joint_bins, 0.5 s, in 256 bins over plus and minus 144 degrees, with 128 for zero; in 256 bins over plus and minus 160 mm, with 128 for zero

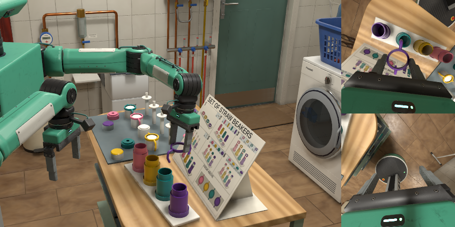R joints 100 68 -82 140 -74 99 -94, 362 -269 269, 0 0 -100, -21 -98 0, 110. L joints 90 13 -86 73 96 -93 104, 654 -3 208, -9 -8 -99, -70 71 1, 59. Torso joints 647. Base. Camera 736 -1224 873, -8 91 -41, 99 10 2

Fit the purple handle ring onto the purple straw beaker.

128 128 128 128 128 128 128 255 127 116 127 115 127 129 118 113 129 128 128 128
